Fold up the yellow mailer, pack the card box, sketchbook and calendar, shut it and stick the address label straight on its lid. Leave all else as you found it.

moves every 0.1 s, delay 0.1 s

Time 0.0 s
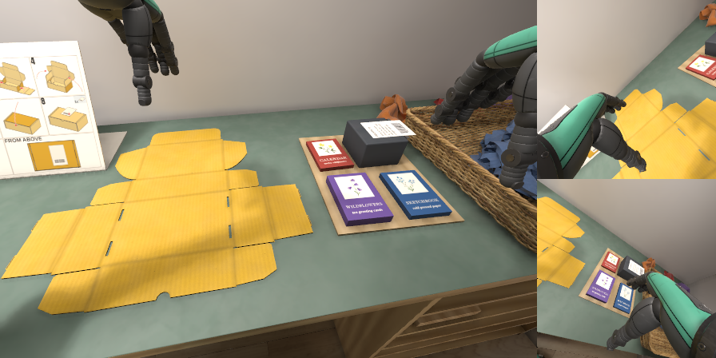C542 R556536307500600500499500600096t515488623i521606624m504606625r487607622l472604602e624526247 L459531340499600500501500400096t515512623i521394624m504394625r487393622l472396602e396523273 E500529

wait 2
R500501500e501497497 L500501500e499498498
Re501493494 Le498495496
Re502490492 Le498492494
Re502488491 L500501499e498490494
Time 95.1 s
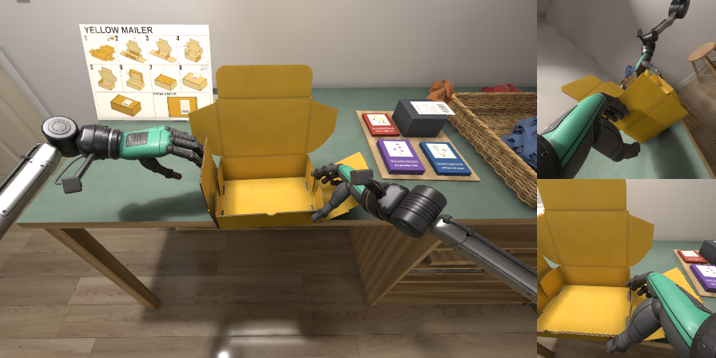C548 R527608338439577518514489598096t515485621i522602625m504603626r487597621l473595607e612578242 L454595346549585522415551493054t515488624i521419626m504419625r488417622l473416609e396579256 E500541

L500500500
L488504501500501499500t500506500i500494500m500492500r500494500l500494500
L468511503500502497500t500510500i500490500m500486500r500490500l500493499
L455516503500502496500m500486500
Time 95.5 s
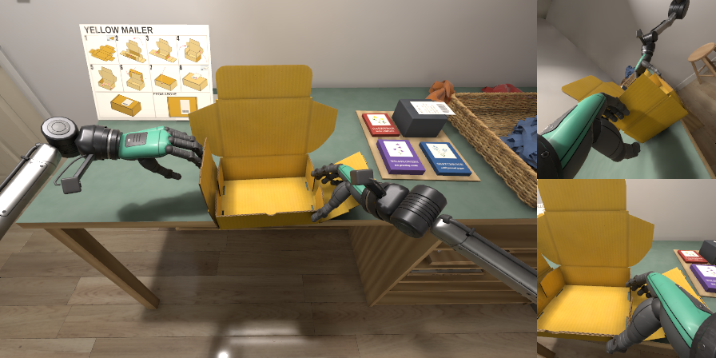C548 R527608338439577518514489598096t515485621i522602625m504603626r487597621l473595607e612578242 L452595346550584521415552493057t515489624i521417626m504417625r488416622l472414609e396579256 E500541

Ri499502500m500503499r500504500l500504498 L452518501500502497500m500490499l500497499
Ri499500500m500499499r500499500l500502499 L454508499m500497500l500497499
L457493498500500502500m500503500
L474479498499500508500m500505500
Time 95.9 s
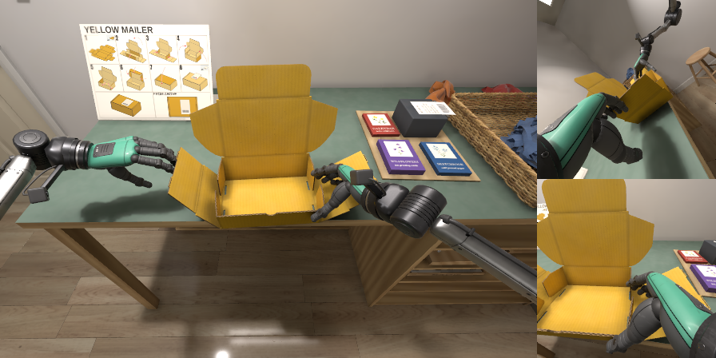C548 R527608337439577518515488598096t515485621i522603625m504604625r487599621l473596607e612578242 L433601346554581521417556495077t515498624i521409626m504403625r488408622l472407608e395578256 E500541

L499471499498500514500m500504500e485480501
L523470499496501516500
L539476498494502515500
Rt500499500i500505498m500508499r500514498l499508496 L547481498492502513500
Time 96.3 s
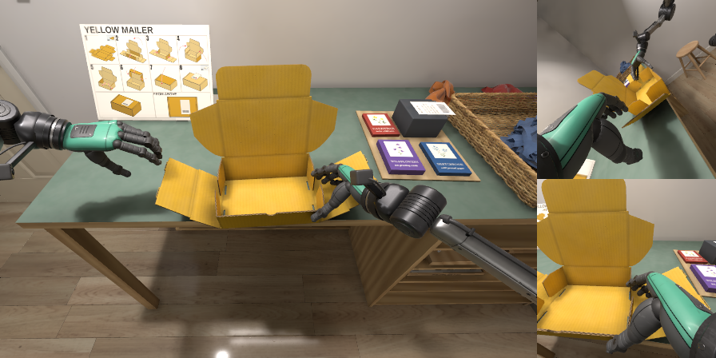C548 R527608338439577518515488598096t515485621i521602625m504602625r487597621l473595607e612578242 L430591346540590518409541494075t515498624i521409626m504408625r488408622l472406607e390571257 E500541

Rt500502501i500499501m500498501r500499500l499501499 L550484497491502512500
Rt500501501i500501500m500501500r500502500l499502499 L550487497492502511500
Rt500502501i499497501m500494501r500492501l500498501 L551491498494502510500
L552497500496502509500
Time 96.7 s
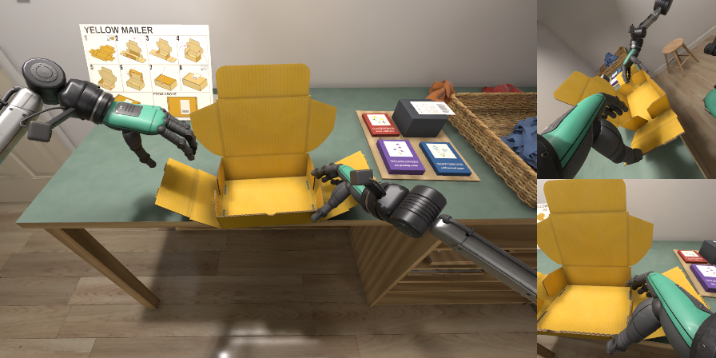C548 R527608338439577518515488598096t515485622i522604625m504604625r487600621l473596607e612578242 L450584344522598505403522493075t515498624i521409626m504408625r488408622l472406607e394568267 E500541

L551503501498501508500
Rt501502501i500504499m500506500r500509500l500509496 L551507502500500507500
Rt500497499i500508497m500510498r500514498l500510494 L551508503500500506500
Rt500496498 L538507502500500504500
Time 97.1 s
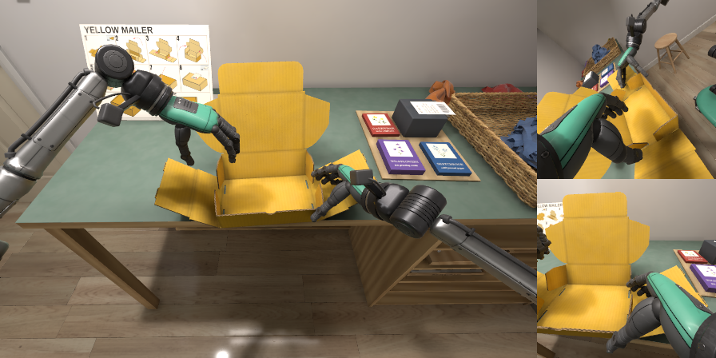C548 R527608337439577518515489598096t515486622i521603625m504602626r487598622l473598606e612578242 L472585344508600500401508494075t515498624i521409626m504408625r488407622l472406607e405568278 E500541

Ri500506497 L517503500
Rt500499499i501505498l499504497 L502501500501500500500
Rt500501500
Ri500504498
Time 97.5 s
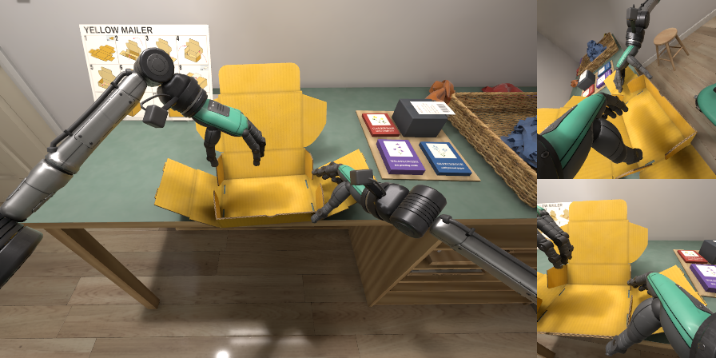C548 R527608338439577518515489598096t515482620i521608623m504611624r487610620l473603603e611578242 L482587345504600500400504494075t515498624i521409626m504408625r488407622l472406607e411568282 E500541

Rt501501500
Rt500501500 L502500500
L514507501500500502500
Rl499504498 L529517502500499504500
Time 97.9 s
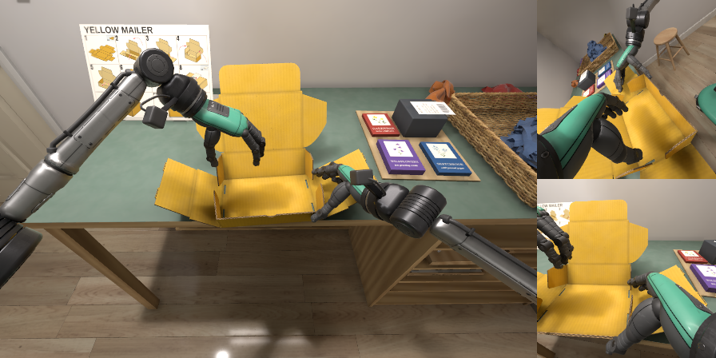C548 R527608338439577518515489598096t515484621i521608623m504611624r487610620l473603603e612578242 L482587345504600500400504494075t515498624i521409626m504408625r488407622l472406607e411568282 E500541

L529530502500499503500
L517542501
Rl499503498 L507549500
Rl499503498 L504549499
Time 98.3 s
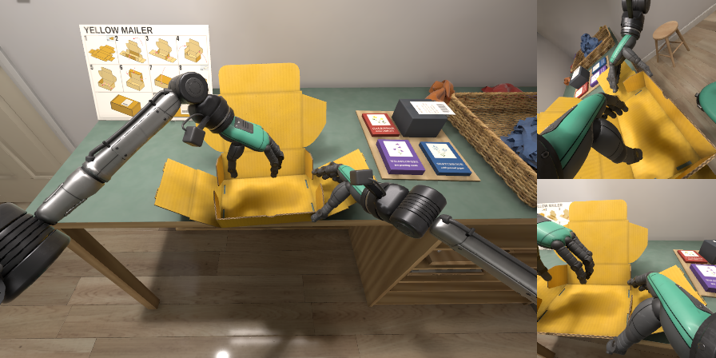C548 R527608338439577518515489598096t515484621i521608623m504611624r487610620l472606601e611578242 L491597346500600500400500494075t515498624i521409626m504408625r488407622l472406607e418572283 E500541

L503537499
L501522500
L500513500
L500512499
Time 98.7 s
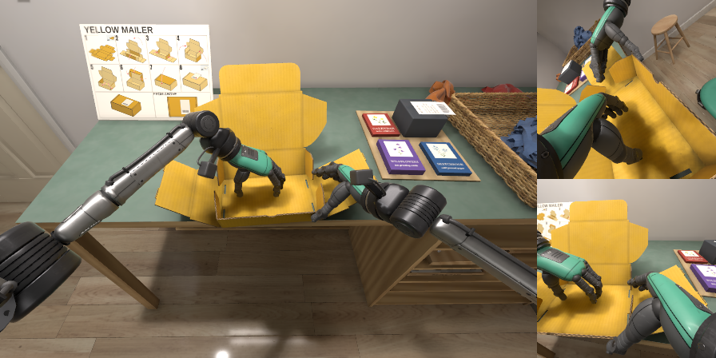C548 R527608338439577518515489598096t515484621i521608623m504611624r487610620l472608600e612578242 L493615346501600500400501493075t515498624i521409626m504408625r488407622l472406607e420577280 E500541

L500512500
L500511500
L499510499500500501500
Rt500499500
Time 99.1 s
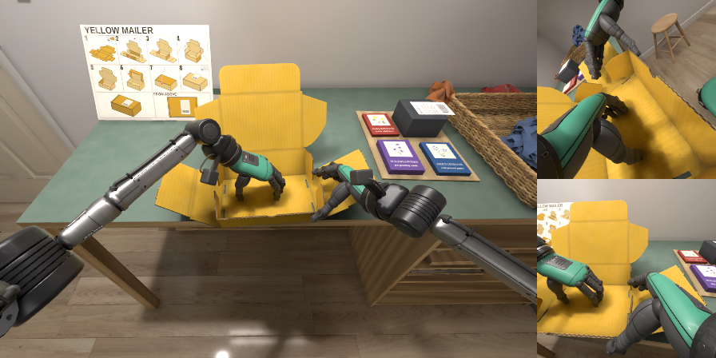C547 R527608338439577518515488598096t515484621i521608623m504611624r487610620l472608600e612578242 L494619346501600501400501493075t515499624i521409626m504409625r488407622l472406607e421578280 E500541

Li501499500
hold
Ri501505498r500501499 Lm500498501
R500498503t500495497i501510495m500506496r500507496l500506495
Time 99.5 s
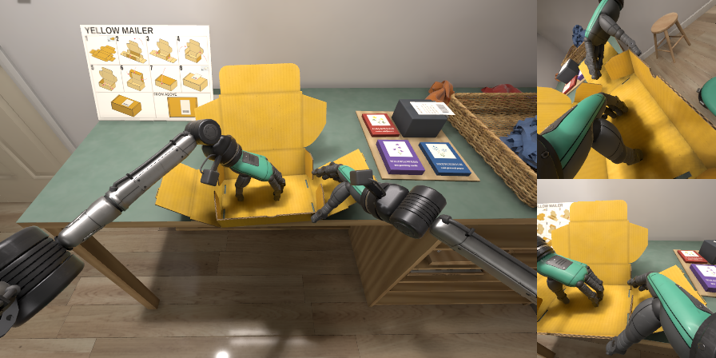C547 R527608338439577518515488598096t515483621i521608623m504611624r487610620l472608600e612578242 L494619347501600501400501493075t515499624i521409626m504409625r488407622l472406607e421578280 E500541

R500495506499499500500t503489494i500513492m500509493r500510493l501507494 Lm499498501
R500494508498498500500t501485490i500514489m500512490r501513491l499511490 Lt500498500
R501494508498498500500t501485488i500515487m500513489r500514489l497513487 Li501498499
R501494508499498500500t497492492i500510490m500510492 Lt500498501
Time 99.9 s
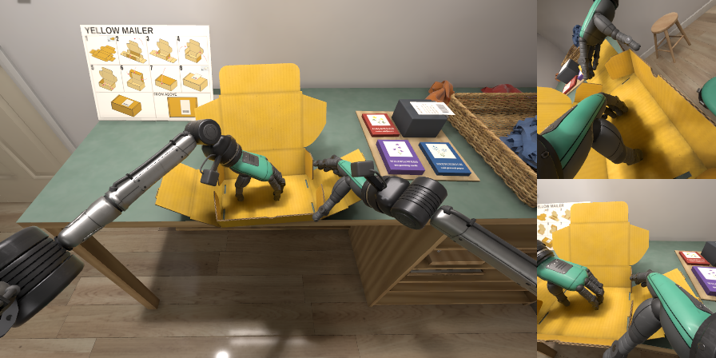C547 R527606340439578516513490599096t516470613i521622616m504621615r488622612l472614595e612577245 L494619347501600501400501493075t515499624i521409626m504409625r488407622l472406607e421578280 E500541

R500493508499498500500t499497496i500506494m500507495r500506495 L499510500m499497502
R500494508t499499498l499505494 Li500500501
R500494509498499500500i500501499r500501499l499503496 Lt500497501i499501501
R500494509498498500500l499503496
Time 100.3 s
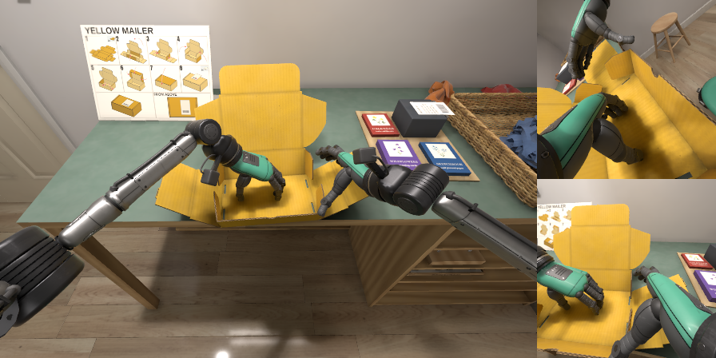C547 R527604343439578513511491599096t515464607i521629608m504630609r488630605l470622587e612576248 L494619347501600501400501494076t515499625i522407625m504410625r488407622l472406607e421578280 E500541

R500494508l499503497 Lt500498500i500502500m500498500
R501494508499498500500 Lt500494500i500504500m500501500
R501494508499498500500 Lt500489500i500506500m500502500
R501494508498498499500
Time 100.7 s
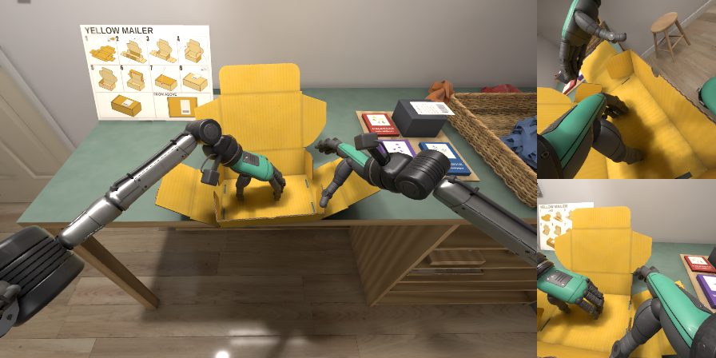C547 R527601346438578510507493600096t515464606i521630607m504630608r487631604l469625584e611575252 L494619347501600501400501494075t515499625i521409625m504410625r488407622l472406607e421578280 E500541

R500494508 Lt500491500i500504500m500501500
R500496506499499500500 Lt500493500i500502500
Lt500495500i500501500m500500501
hold
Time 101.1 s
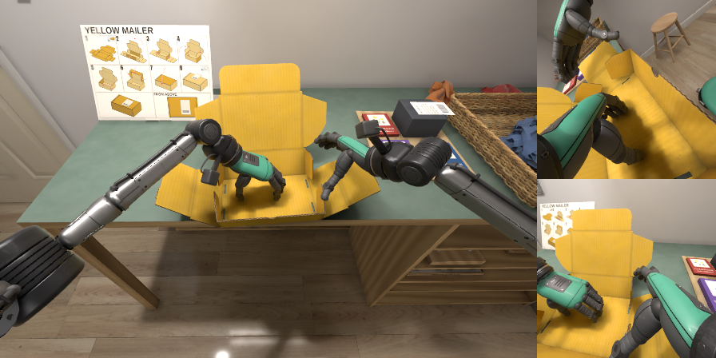C547 R528598348438579507505495600096t515464606i521630607m504630608r487631604l469625583e611574255 L494619347501600501400501493075t515499624i521410625m504409624r488407622l472406607e421578280 E500541

Lt500496501i500500501
R500501502 Lt500497501
R499505506498500500500 Li500499500
R498511510495499500500 Lm499499500
R498513512494498500500 Lt500496500
R498513512494499500500 Lt500497500
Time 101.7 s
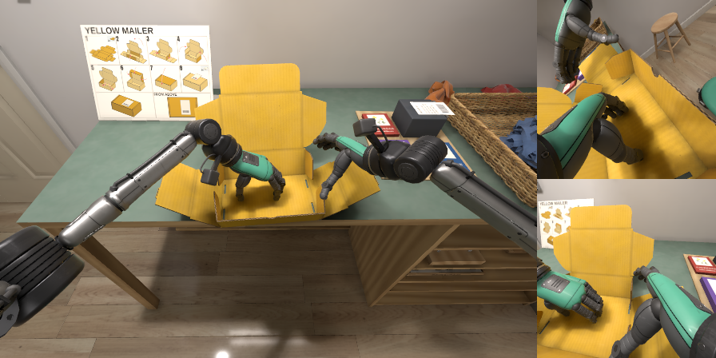C547 R527600349438579506505497600096t515464606i521630607m504630608r487631604l469625583e609575257 L494619347501600501400501493075t515499625i521410626m505409625r488407622l472406607e421578280 E500541

R495511509495499500500
R493507504496500500500
R495505498496500499500 Lt500498500
R497504493497500500500
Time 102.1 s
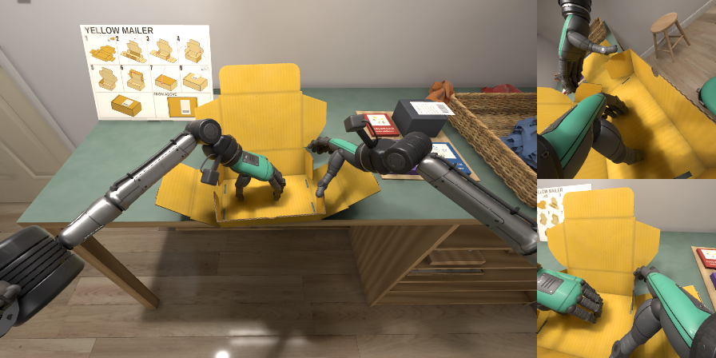C547 R525605352438579497503506600096t515464606i521630607m504630608r487631604l469625583e605576261 L494619347501600501400501494075t515499624i521410625m504409625r488407622l472406607e421578280 E500541

R499502490498500500500
R501501488 L499510499499500501500
R501502487498500500500
R501502487
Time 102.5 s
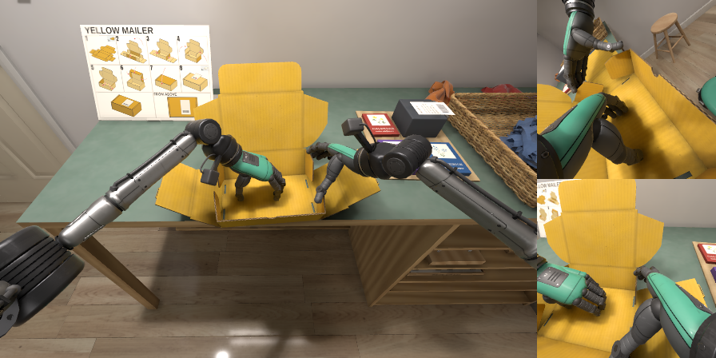C547 R525606348439579495503509600096t515464606i521631607m504630608r487631604l469625583e607576259 L494619347501600501400501494075t515499624i521410625m504409625r488407622l472406607e421578280 E500541

R501503487498500500500i499498501 Lm500499501
R501503487498500500500
R501505491502500500500
R501507497508500500500
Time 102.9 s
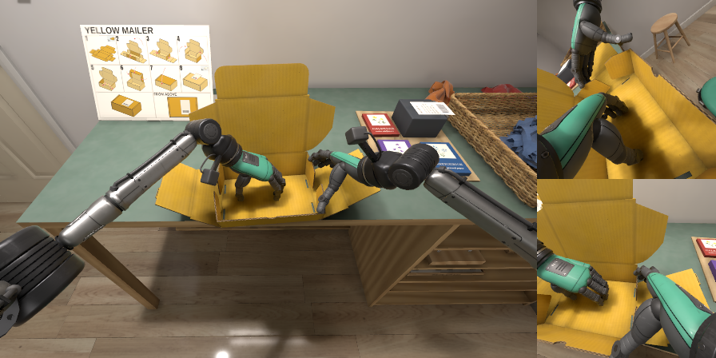C547 R525606342439579494504511599096t515464606i522630607m504630608r487631604l469625583e609575255 L494619347501600501400501494075t515499624i521410625m504409625r488407622l472406607e421578280 E500541

R500509499511500500500
R500509500511500501500
R500507500507500501500
R500503501503500500500
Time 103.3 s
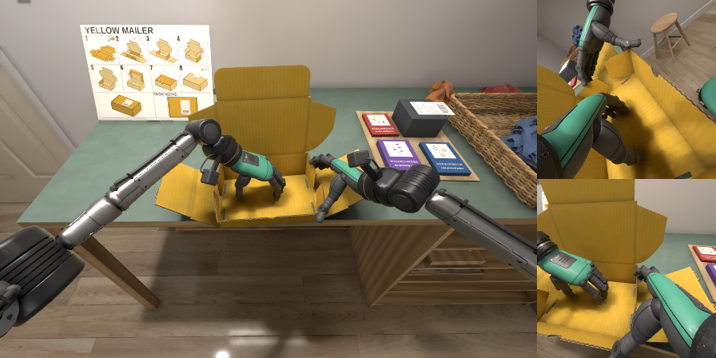C547 R525609340439579503504498600096t515464606i521630607m504630608r487631604l469625583e611576249 L494619347501600501400501494075t515499624i521410625m504409625r488407622l472406607e421578280 E500541

hold
hold
R500502503t500502502i500498502m501498502r500498502l501499502
R501501505501500500500t500507507i500493506m501493506r500493506l502494507
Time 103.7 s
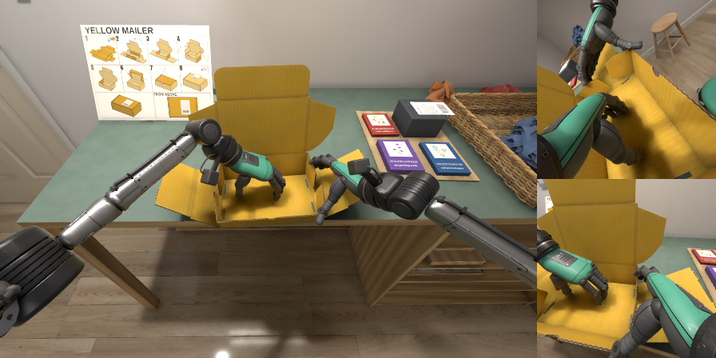C547 R525610340438578507503494600096t515463606i521629607m503630608r487631604l469625583e611577249 L494619347501600501400501494075t515499624i521410625m504409625r488407622l472406607e421578280 E500541

R501501506t500509508i500496503m500497503r500494505l502495506
R501501506501501500500t499505503i499499500m500499500r500495504l501496504
R501502506501501500500t498506503i499499500m500499499r500497503l500499501
R501502507502500500500
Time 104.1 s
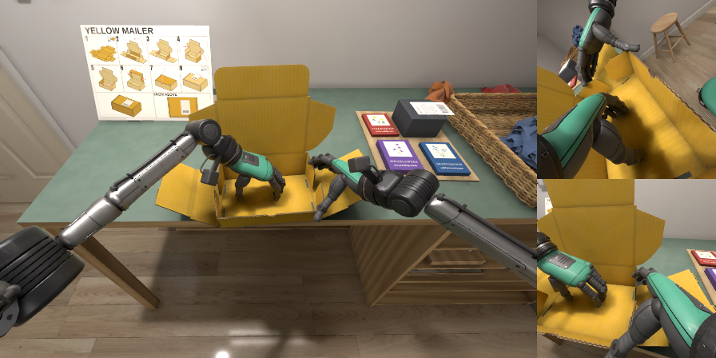C547 R526609342438578508504493600096t518466610i522625611m504627612r487625610l471619590e611577249 L494619347501600501400501494075t515499624i521410625m504409625r488407622l472406607e421578280 E500541

R501502507
R501503506502501500500l500501499
R501503506
R501503506502500500500
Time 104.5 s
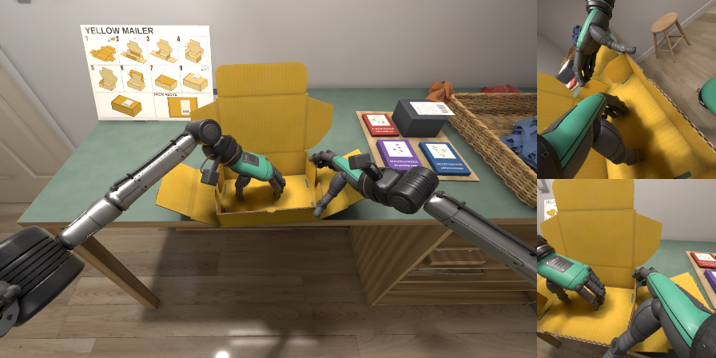C547 R526609344438578510504491600096t519468610i521624611m504625611r488623612l471617592e610577250 L494619347501600501400501493075t515499624i521410625m504409625r488407622l472406607e421578280 E500541

hold
hold
hold
R501503502499500500500
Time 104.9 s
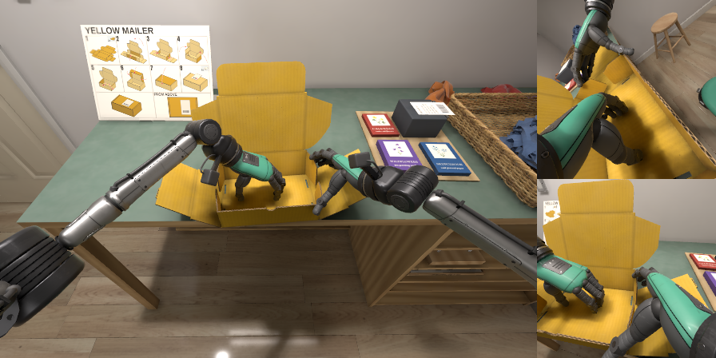C547 R526608345438578510505490599096t520469611i521624611m504625611r488622612l472618592e610577250 L494619347501600501400501493075t515499624i521410625m504409625r488407622l472406607e421578280 E500541

R501501502496500500500
R501499502494500500500
R501498501494500500500r500499500
Rm500500501
